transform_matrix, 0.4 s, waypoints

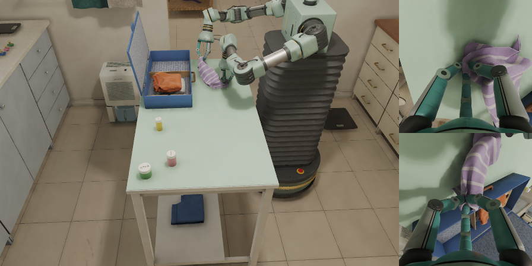R 551 -111 943, 18 49 -85, 60 64 49, 5, tips 0 -11 146, 10 5 146, -7 4 147. L 426 13 857, 0 0 -100, 71 70 0, 3, tips 0 15 146, 6 -1 148, -7 -2 148. Base. Camera 650 1597 1855, -3 -75 -66, -100 5 -1
right matrix: -0.783 0.595 0.180 0.551 0.596 0.637 0.489 -0.111 0.176 0.490 -0.854 0.943; gripper: 0.005; thumb: 0.000 -0.011 0.146; index: 0.010 0.005 0.146; middle: -0.007 0.004 0.147
left matrix: -0.703 0.711 0.003 0.426 0.711 0.703 0.003 0.013 0.000 0.004 -1.000 0.857; gripper: 0.003; thumb: 0.000 0.015 0.146; index: 0.006 -0.001 0.148; middle: -0.007 -0.002 0.148
base: 0.000 0.000 0.000

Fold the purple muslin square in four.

right matrix: -0.783 0.595 0.180 0.551 0.596 0.637 0.488 -0.110 0.176 0.490 -0.854 0.943; gripper: 0.000; thumb: 0.000 -0.004 0.143; index: 0.000 0.000 0.141; middle: 0.003 -0.002 0.140
left matrix: -0.704 0.710 -0.002 0.426 0.710 0.704 -0.002 0.015 0.000 -0.002 -1.000 0.865; gripper: 0.002; thumb: 0.000 0.010 0.143; index: -0.008 0.005 0.140; middle: 0.007 0.004 0.141
base: -0.001 0.000 0.000
